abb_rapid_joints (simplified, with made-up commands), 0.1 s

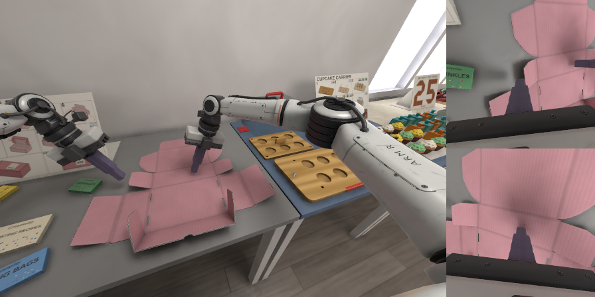R joints 94 18 -100 60 115 -71 39, 586 -42 31, 0 36 -93, -3 -93 -36, 0. L joints 101 35 -105 60 -58 79 -160, 590 205 66, -2 -36 -93, -2 -93 36, 0. Torso joints 295. Base. Camera 153 -25 439, 77 -24 -60, -29 -96 0
T_ROB_R: MoveAbsJ [94.4,18.0,-100.4,60.4,114.8,-70.8,39.4], v10, fine, tool0;
T_ROB_R: g_MoveTo 0.0;
T_ROB_L: MoveAbsJ [100.5,34.8,-105.4,60.2,-57.8,78.9,-159.9], v10, fine, tool0;
T_ROB_L: g_MoveTo 0.0;
Set_torso [295.1];
Set_base [0.0,0.0,0.0];

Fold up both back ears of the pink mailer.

T_ROB_R: MoveAbsJ [92.9,18.9,-100.3,61.7,113.9,-68.5,39.5], v80, fine, tool0;
T_ROB_L: MoveAbsJ [96.9,34.9,-105.2,60.4,-58.6,75.3,-161.2], v300, fine, tool0;
